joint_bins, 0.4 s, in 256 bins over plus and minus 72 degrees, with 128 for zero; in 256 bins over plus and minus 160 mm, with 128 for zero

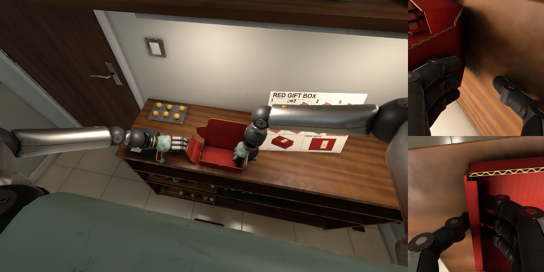R joints 85 24 -114 99 -64 -12 76, 485 -106 34, 6 0 -100, 2 100 0, 3, tips 0 -11 142, 23 10 145, 0 10 145, -23 10 145. L joints 55 67 -98 102 -11 15 34, 488 189 44, 31 -75 -59, 2 62 -78, 41, tips 0 30 145, 23 -28 147, 0 -28 146, -23 -28 146. Torso joints 841. Base. Head 11 55. Camera 123 16 707, 56 11 -82, 19 -98 0

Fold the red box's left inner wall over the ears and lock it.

128 128 128 128 128 128 128 0 128 128 128 128 128 128 128 128 128 128 128 128 135 116 126 121 120 143 135 83 128 128 128 128 128 128 128 128 128 128 128 128 128 128 128 128 128 128
